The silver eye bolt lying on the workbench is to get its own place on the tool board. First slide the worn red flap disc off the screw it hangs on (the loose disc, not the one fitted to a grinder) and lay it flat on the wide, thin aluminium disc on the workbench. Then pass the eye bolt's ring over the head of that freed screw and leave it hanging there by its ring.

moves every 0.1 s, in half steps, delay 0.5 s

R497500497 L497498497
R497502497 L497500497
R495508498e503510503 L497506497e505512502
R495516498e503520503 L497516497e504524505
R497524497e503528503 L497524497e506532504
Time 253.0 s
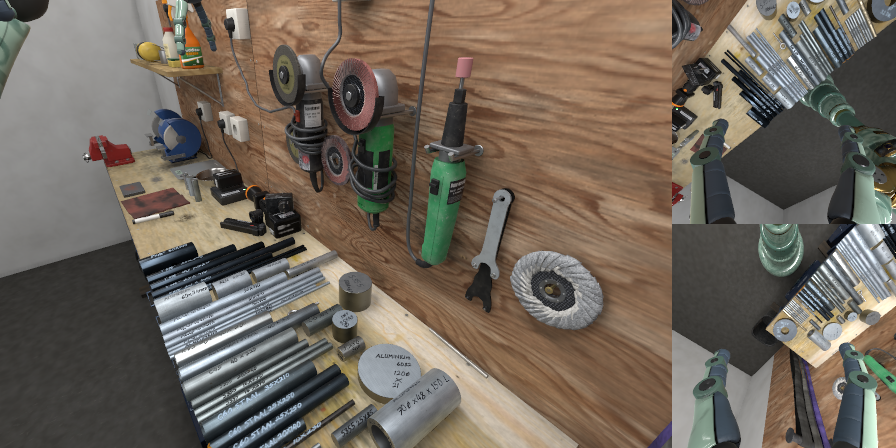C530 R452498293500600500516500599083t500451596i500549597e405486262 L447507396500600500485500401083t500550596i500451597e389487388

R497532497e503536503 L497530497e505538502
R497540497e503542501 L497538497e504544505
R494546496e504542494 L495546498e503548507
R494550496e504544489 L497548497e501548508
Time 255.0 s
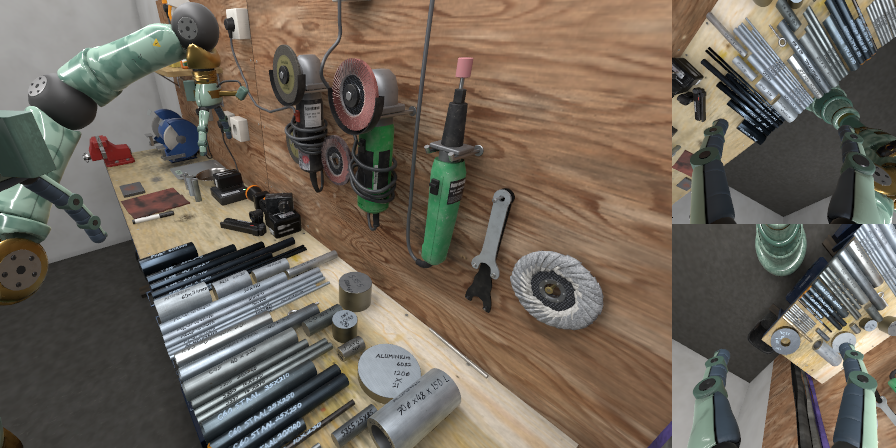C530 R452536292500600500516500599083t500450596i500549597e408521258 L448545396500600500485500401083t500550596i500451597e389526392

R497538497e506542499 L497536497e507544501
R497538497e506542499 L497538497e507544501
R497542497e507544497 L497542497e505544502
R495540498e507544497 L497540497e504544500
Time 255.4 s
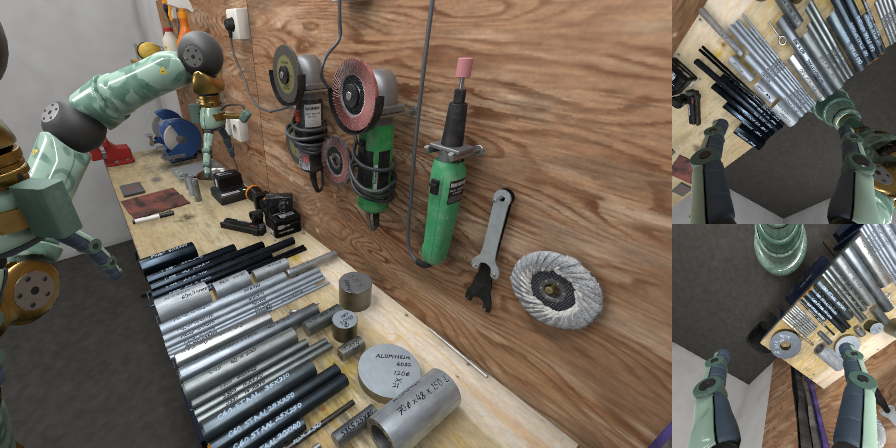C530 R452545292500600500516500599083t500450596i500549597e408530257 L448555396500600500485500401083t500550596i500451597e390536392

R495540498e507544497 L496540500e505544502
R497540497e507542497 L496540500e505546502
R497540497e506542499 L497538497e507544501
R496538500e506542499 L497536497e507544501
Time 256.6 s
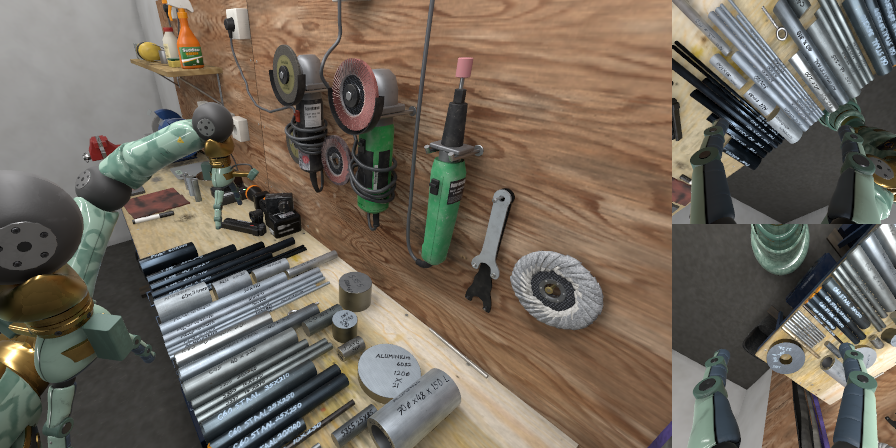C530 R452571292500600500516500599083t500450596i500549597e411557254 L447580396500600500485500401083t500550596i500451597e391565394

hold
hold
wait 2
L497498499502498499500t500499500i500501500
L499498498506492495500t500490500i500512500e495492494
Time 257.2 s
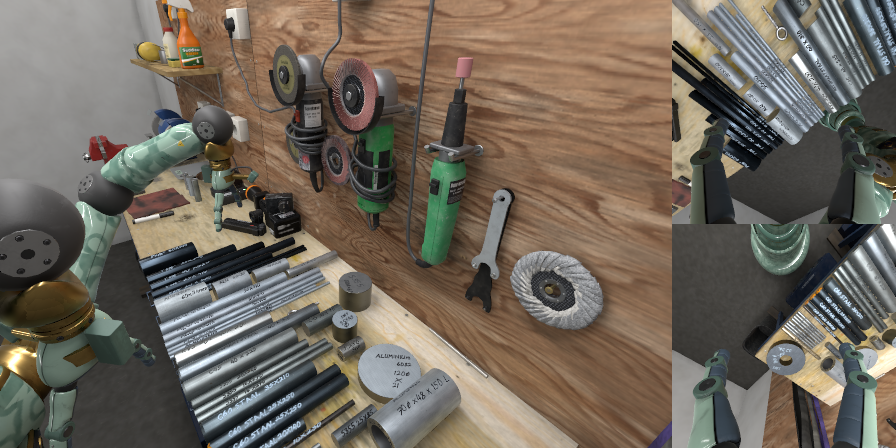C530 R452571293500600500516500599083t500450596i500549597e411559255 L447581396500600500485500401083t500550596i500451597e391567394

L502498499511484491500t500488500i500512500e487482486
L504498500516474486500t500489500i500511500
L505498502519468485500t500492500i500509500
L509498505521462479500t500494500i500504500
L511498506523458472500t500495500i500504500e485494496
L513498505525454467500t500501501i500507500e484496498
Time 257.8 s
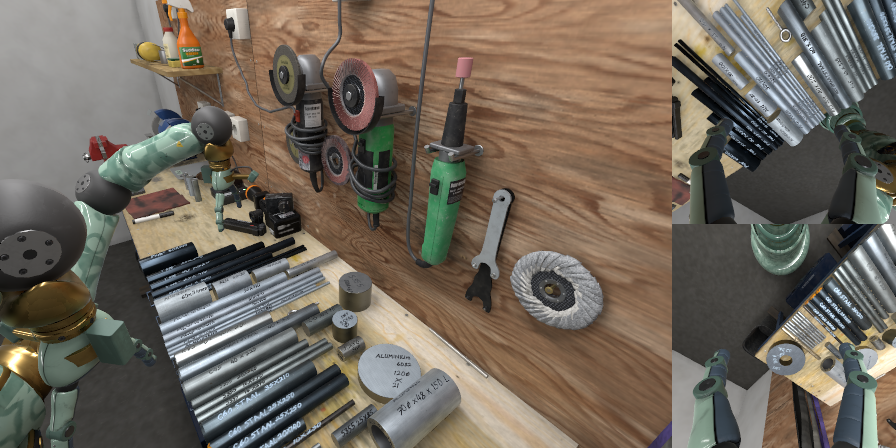C530 R452571293500600500516500599083t500450596i500549597e411559255 L448581396501600502487502401082t500547597i500454597e391567393

L513498505527450462500t500487499i500528494e487500499
R497500497 L513498505524450456500t500499499i500500499e490508507
L516498506523452453500i500493500e496514515
L517498508519454450500e500514515
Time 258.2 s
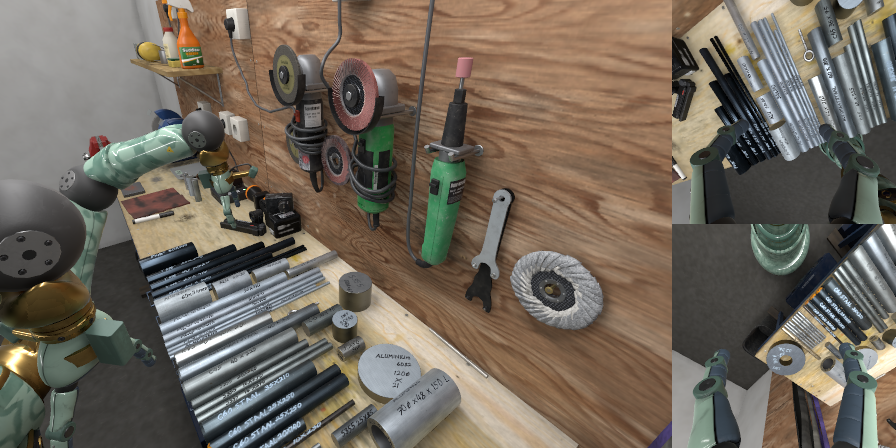C530 R452571292500600500516500599083t500450596i500549597e411559255 L450580398512597520516518403055t500533597i500467597e387563391

L519500509518458446500t500502500
L522500510516462442500
L523498512515464441500e510514513
L524498514512468440500e517522519
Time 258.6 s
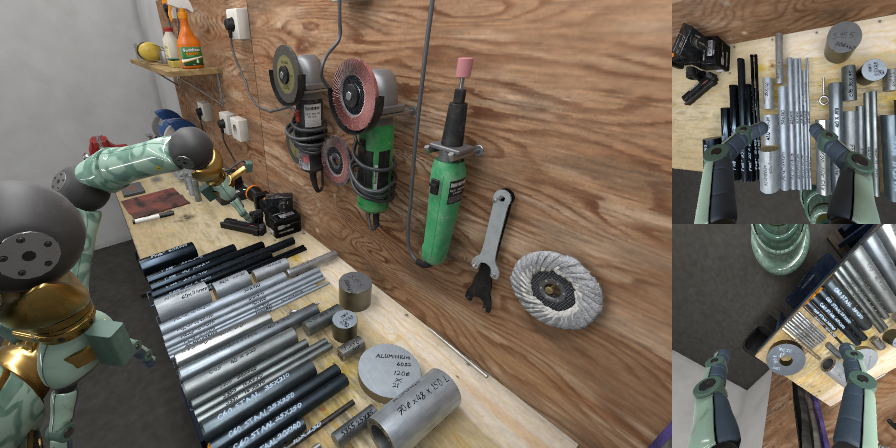C530 R452572292500600500516500599083t500450596i500549597e411559255 L454580400528585545556524420037t500527597i500479596e383564391

L527500516512472438500e518516512
L527500516513476435500
L529498516512480433500
L532498518509484432500
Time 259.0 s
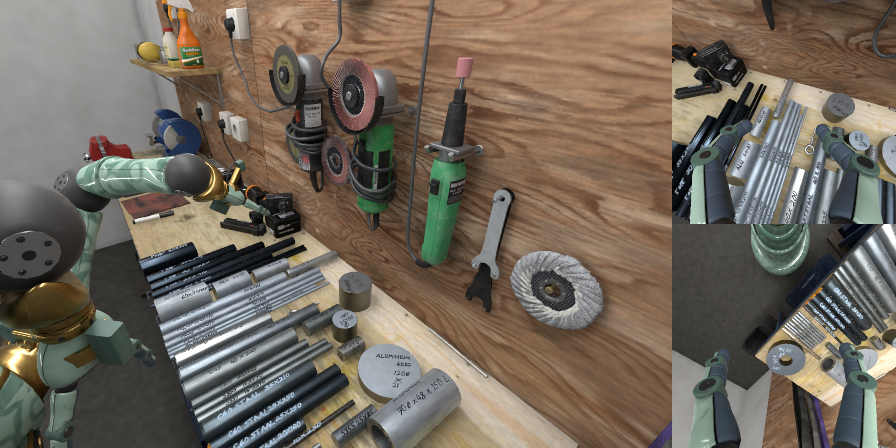C530 R452572292500600500516500599083t500450596i500549597e411559255 L459580403542563566583504444051t500531596i500470597e382566393

L533500520508488431500e533516509
L534500522509494432500e534520511
L534498522510498434500
L538498527505502438500
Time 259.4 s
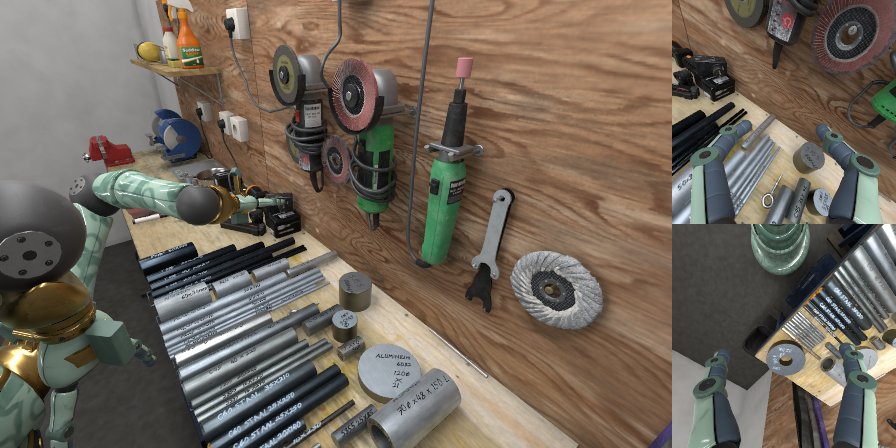C530 R452572292500600500516500599083t500450596i500549597e411559255 L466580407550533580586468460051t500531596i500470597e385569396

L544498531504504446500e545524504
L546498534502504455500e545498484
L544498531500504465500e544474467
L534496522500504476500e538474468
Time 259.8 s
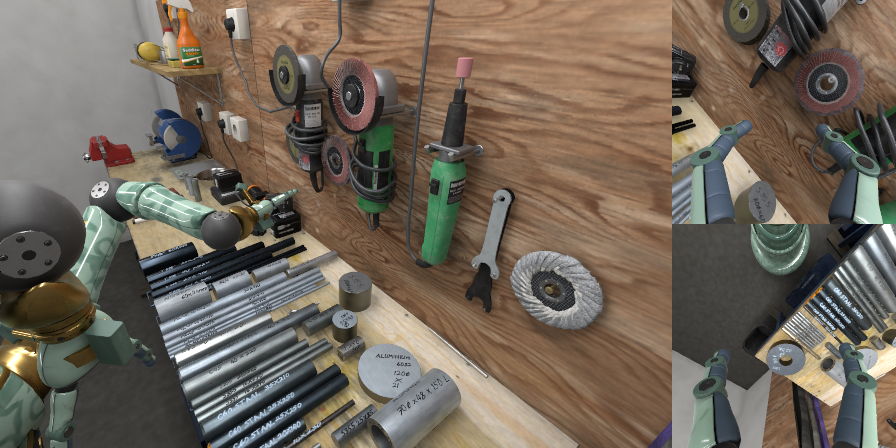C530 R452572292500600500516500599083t500450596i500549597e411559255 L474579412553501585563432462051t500531596i500469597e391573399

L523496516500504485500e529484476
L510498508499502492500e518494487
L501498502e508498494
hold
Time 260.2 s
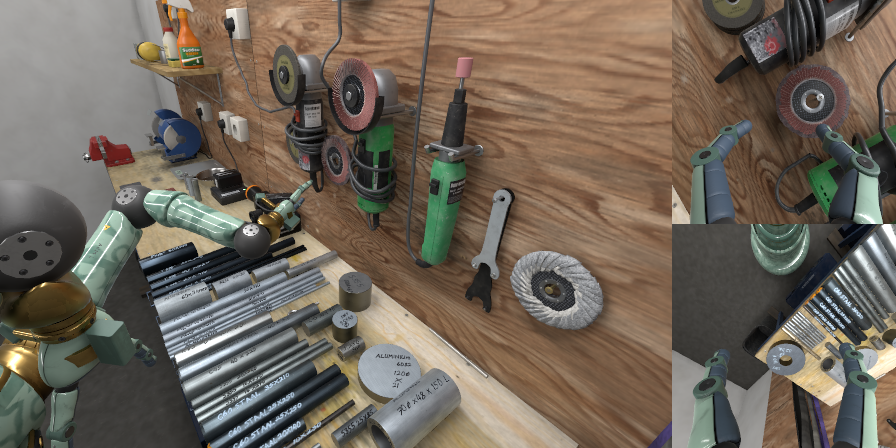C530 R452572292500600500516500599083t500450596i500549597e411559255 L484579419551479583532415459051t500531596i500469597e400577399

hold
hold
hold
hold
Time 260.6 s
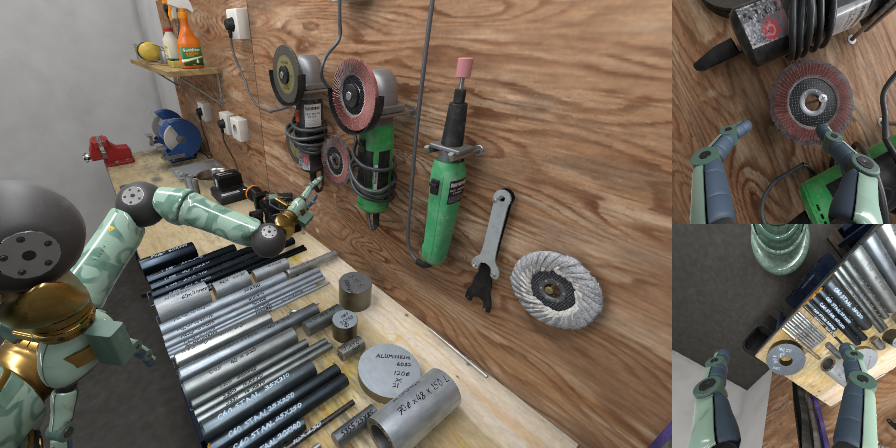C530 R452572292500600500516500599083t500450596i500549597e411559255 L489579422551475582523412458051t500531596i500469597e406573394

L494496496
hold
L495496498
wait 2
L504492509
L512486521
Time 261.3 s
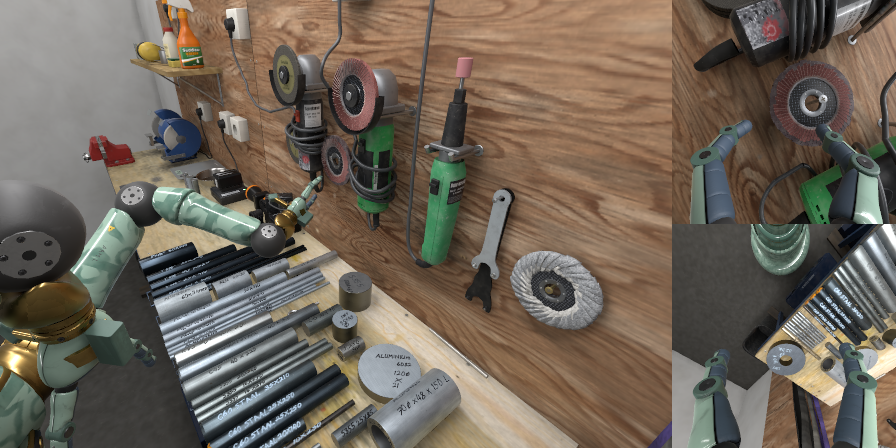C530 R452572292500600500516500599083t500450596i500549597e411559255 L489579422551475582523412459051t500531596i500469597e406573394

L516486526
L516486526500502500500
L515486524
L512490523
L512490521
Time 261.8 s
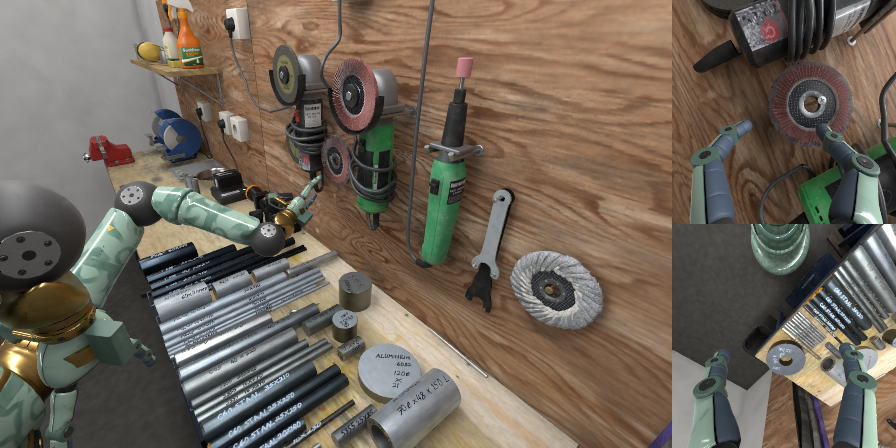C530 R452572292500600500516500599083t500450596i500549597e411559255 L489578423551475582523412459051t500531596i500469597e406573394

L512490521
L509492516
L504494509
L500494504
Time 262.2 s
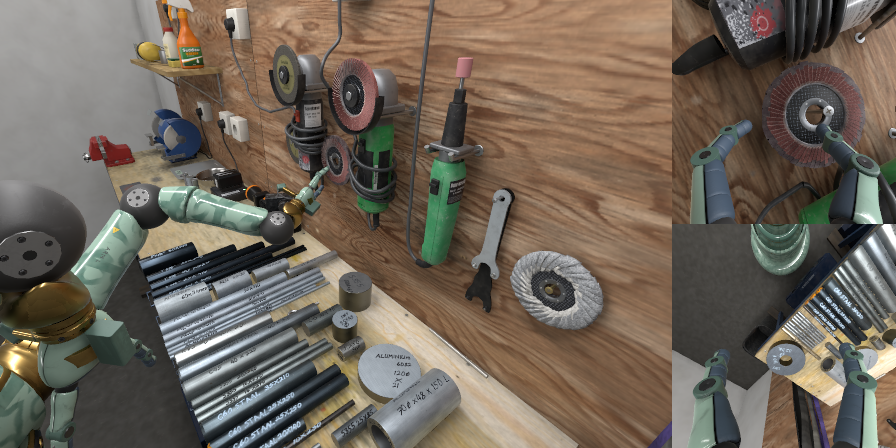C530 R452572292500600500516500599083t500450596i500549597e411559255 L493576429551475582523412459051t500531596i500469597e408575394

hold
hold
Lt500494500i500505500
hold
